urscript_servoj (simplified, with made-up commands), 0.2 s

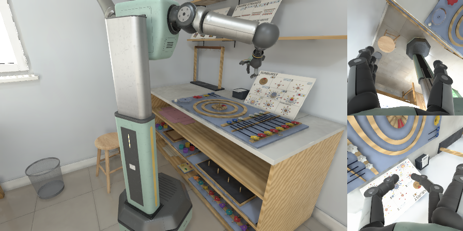R joints -15 75 19 107 -62 -4 53, 525 -463 1095, 53 25 -81, 53 64 55, 26, tips 0 -23 145, 23 103 129, 0 21 146, -23 103 129. L joints 161 52 -139 121 -84 39 -127, 410 328 1315, 0 0 -100, 0 -100 0, 126, tips 0 76 145, 23 -74 147, 0 -74 147, -23 -74 147. Torso joints 888. Base. Camera -786 -691 1308, 78 50 -38, 54 -84 -2
right: servoj([-0.2629, 1.3177, 0.3233, 1.8722, -1.0787, -0.0622, 0.9192])
right: rq_move(202)
right: set_thumb([0.000, -0.023, 0.145])
right: set_index([0.023, 0.103, 0.129])
right: set_middle([0.000, 0.021, 0.146])
right: set_ring([-0.023, 0.103, 0.129])
left: servoj([2.8163, 0.9080, -2.4210, 2.1126, -1.4622, 0.6809, -2.2132])
left: rq_move(0)
left: set_thumb([0.000, 0.076, 0.145])
left: set_index([0.023, -0.074, 0.147])
left: set_middle([0.000, -0.074, 0.147])
left: set_ring([-0.023, -0.074, 0.147])
set_torso([0.888])
set_base([0.000, 0.000, 0.0000])

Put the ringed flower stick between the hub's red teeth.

right: servoj([-0.2426, 1.1603, 0.3355, 1.8772, -1.0405, -0.2001, 0.8519])
right: set_thumb([0.000, -0.023, 0.144])
left: servoj([2.8156, 0.9081, -2.4212, 2.1133, -1.4615, 0.6800, -2.2126])
set_base([0.000, 0.000, 0.0002])
